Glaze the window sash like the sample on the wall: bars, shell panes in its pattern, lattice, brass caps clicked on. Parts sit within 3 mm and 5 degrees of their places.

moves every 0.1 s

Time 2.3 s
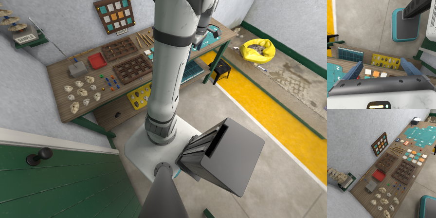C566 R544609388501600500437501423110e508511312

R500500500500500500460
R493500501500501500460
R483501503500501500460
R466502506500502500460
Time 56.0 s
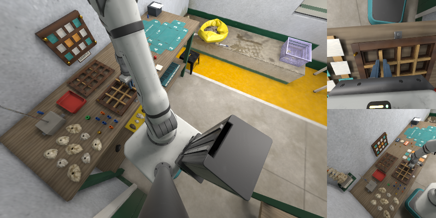C566 R445655366492599493452490413009e475518328

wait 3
R500501500
R500503500
R501505500
R502506499
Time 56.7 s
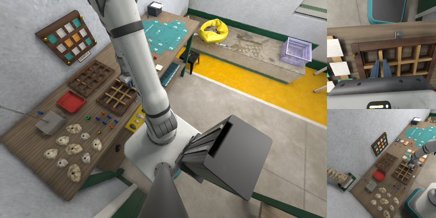C566 R445657366492599493452490413009e474519329

R502505499
R502504499499500499500
R502503500
R501503500499500498500
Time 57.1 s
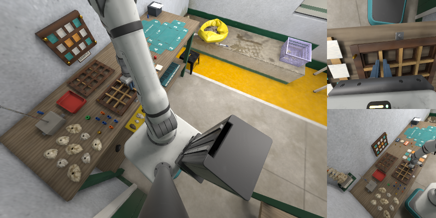C566 R446658366493599492452490413009e474520330

R501502501
R501502501500500498500
R501501501502500498500
R501501501505500497500
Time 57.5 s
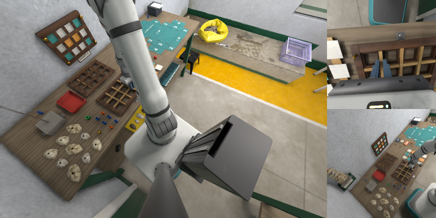C566 R446659367496600493451492413009e473520331

R500502500507500496500
R500503500506500497500
R500503500504500498500
R500501500
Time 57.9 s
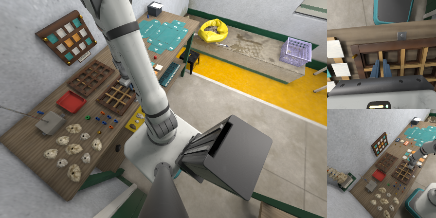C566 R446660367500600501451500413009e471520329

hold
hold
R500500500500500500510
R500500500500500500506
hold
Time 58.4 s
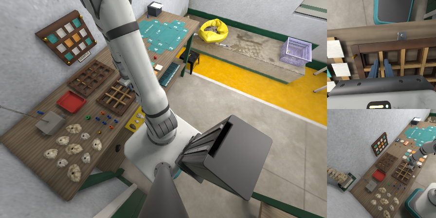C566 R446660366500600500451500413019e471520329

hold
R500496500
R500488500
R500480509500500500540
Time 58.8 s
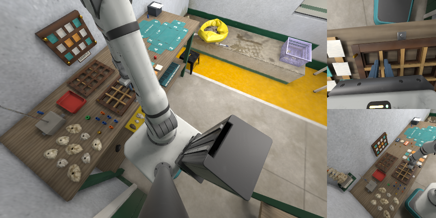C566 R446658366500600500451500413015e472519327

R500476523500500500540
R499479541500500500540
R499487555500501500535
R500496563
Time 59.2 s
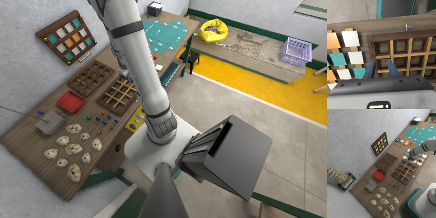C566 R446650381499600500451500413039e474519330

R500503566
R500506557
R500506540
R500504522
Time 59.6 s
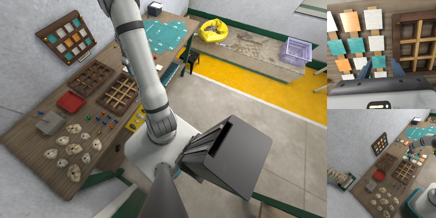C566 R446652403500600500450500413056e473527343

R500501509
hold
hold
hold
hold
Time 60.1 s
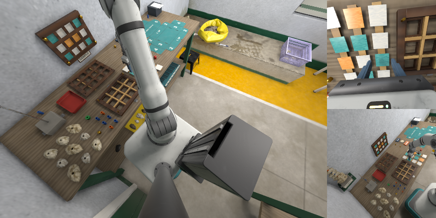C566 R446652405500600501450500413056e473528344

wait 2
R500506499500501500500
R500513499
R500521499500502500500
R499523499
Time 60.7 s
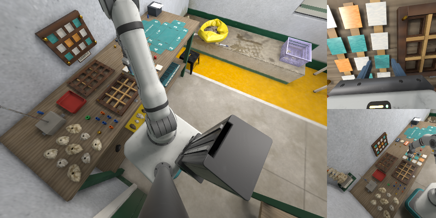C566 R446656405500600501449500414056e472530346

R500518499
R500511499500501500500
R500504500
hold
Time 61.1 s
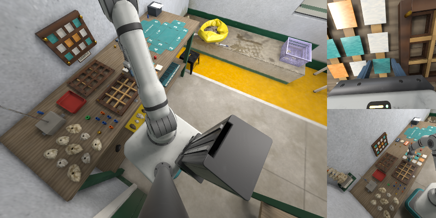C566 R446662405500600500448500415056e470533349

hold
R500500500500500500489
hold
hold
hold
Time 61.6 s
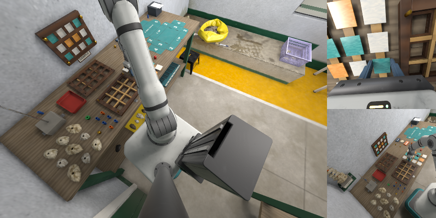C566 R446662405500600500448500415050e470533349

R501500500500500500492
hold
hold
R500500500500500500504
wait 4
R500492500
R499483499
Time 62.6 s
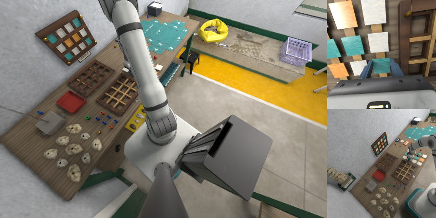C566 R446660405500600500448500415049e471532349

R496472494
R491468486499499499500
R482473473499499497500
R473482460498499496500
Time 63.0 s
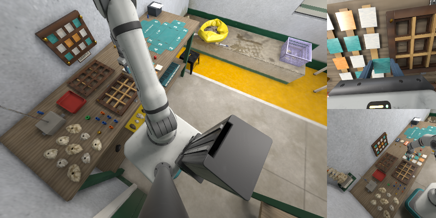C566 R441649397502600500448501414049e471526340

R467489451498499495500
R465492448498499495500
R465494447498499494500
R465497447497499494500
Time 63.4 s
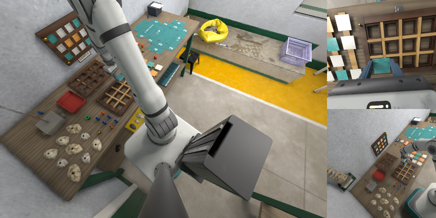C566 R429647380509600498449503414049e464522329

R465501448497499495500
R465505448497499495500
R465507448498499495500
R466508449498499495500
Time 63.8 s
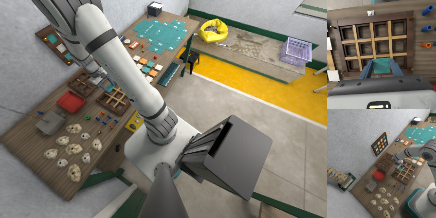C566 R413648356518598495451505413049e455523321

R471512458498499496500
R479515469498499497500
R489515483
R496513493
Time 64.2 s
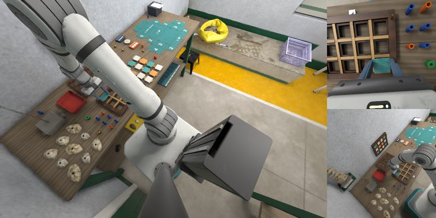C566 R405654345521598494452505412049e446527318

hold
R500503501
hold
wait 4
R500501500500501499500
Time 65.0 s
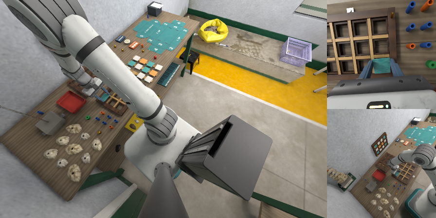C566 R405655345521598493452504412049e445528318

R499503501
R498505501499500499500
R497506501499500499500
R498505501
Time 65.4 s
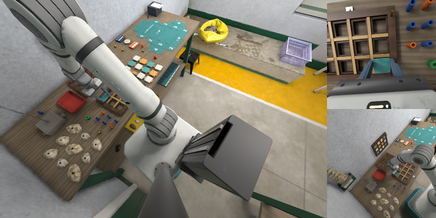C566 R404657346522597492452504413049e443529319

R498504500
R498502500
R498502499500500500510
R499501500500500500507
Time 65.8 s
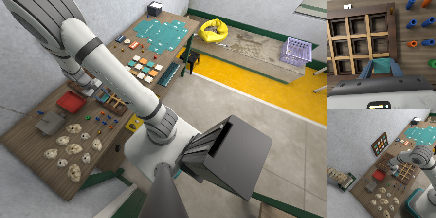C566 R404658346523597492451504413050e442530320

hold
hold
hold
hold
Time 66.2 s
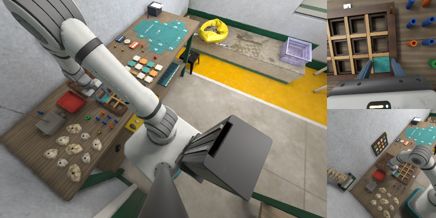C566 R403658346523597492451504413056e442531320

R501493500
R504485503500500501500
R514479512501500502500
R526480522501500503500
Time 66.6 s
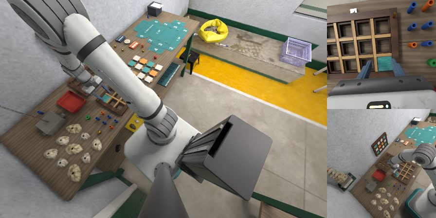C566 R407652349521598493451504413056e446527319

R537484533501501504500
R543489539502501505500
R547492543502500505500
R548494543502500505500
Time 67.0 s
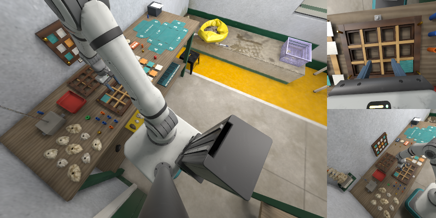C566 R424648364514599495451502413056e459522323

R548497543502500505500
R547500543503500505500
R548504543503500505500
R548507543503500505500
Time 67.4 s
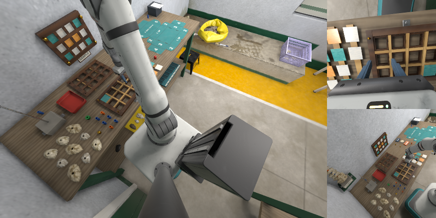C566 R443649381506600498450501413056e470520329

R547509542502500505500
R543508540502500505500
R534507531502500504500
R523505521
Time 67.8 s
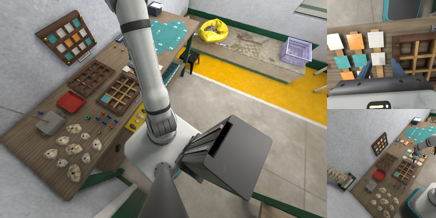C566 R459652395500600500450500413056e479522337

R510503509
R503501504501500500500
hold
hold
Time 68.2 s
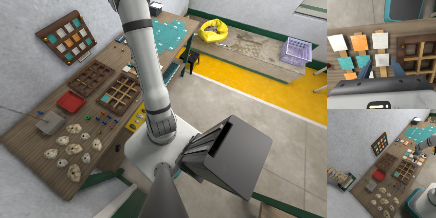C566 R461652397500600501450500413056e480523339

hold
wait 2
R500506499500501500500
R499513499
R499520499499502500500
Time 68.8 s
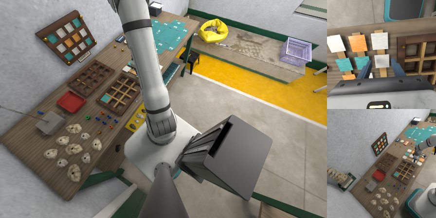C566 R461655396500600501449500414056e480524340

R499522499
R500518499500501500500
R500512499
hold
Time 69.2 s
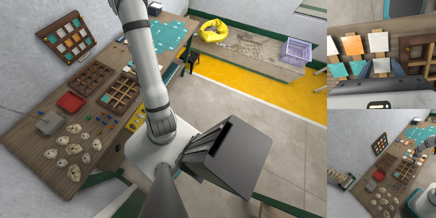C566 R461662396500600500448500414056e478527345

hold
hold
R501500500500500500488
hold
R500500500
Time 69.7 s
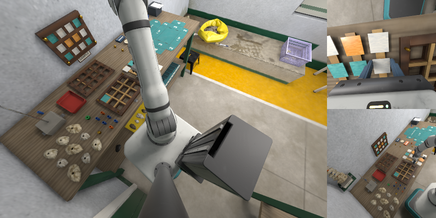C566 R461662396500600500448500414050e478527345

hold
hold
R500500500500500500493
R500500500500500500504
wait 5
R500492500
R499482499
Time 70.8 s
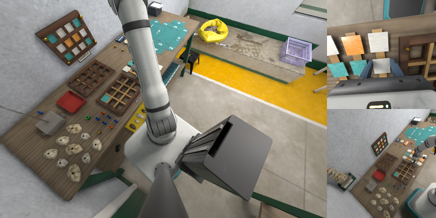C566 R461660396500600500448500414049e478527344

R495472496
R487468490499500498500
R473473479498500496500
R460482469498499495500
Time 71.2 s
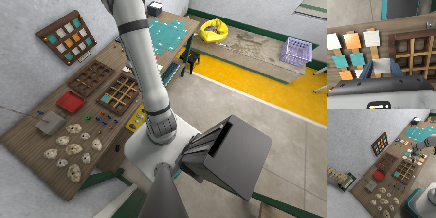C566 R453649391503600499448501414049e477522336

R453490463498499494500
R451493461497499494500
R450497461497499494500
R449502460497499494500
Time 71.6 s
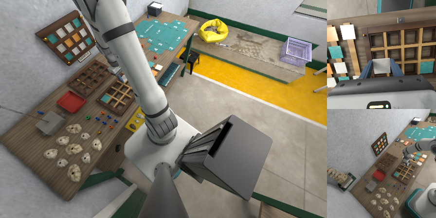C566 R434647375512599496450503414049e467521328

R449506461497499494500
R451508462497499494500
R459512468498499495500
R469515476498499496500
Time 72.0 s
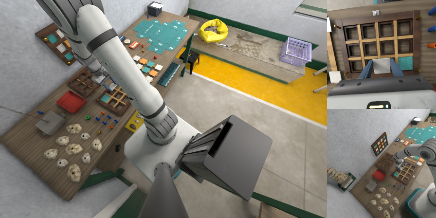C566 R416651361520598494451505413049e454525325

R483515487
R493512496
R500507499
R501503500
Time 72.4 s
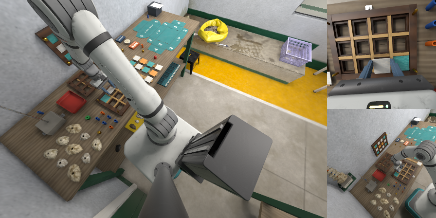C566 R412655359521597493452504413049e449528325

hold
hold
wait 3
R500501500
R500503500
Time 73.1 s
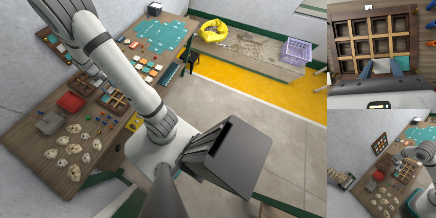C566 R412655359521597493452504413049e449529326

R499505500500500499500
R499506499
R498505499
R498504499
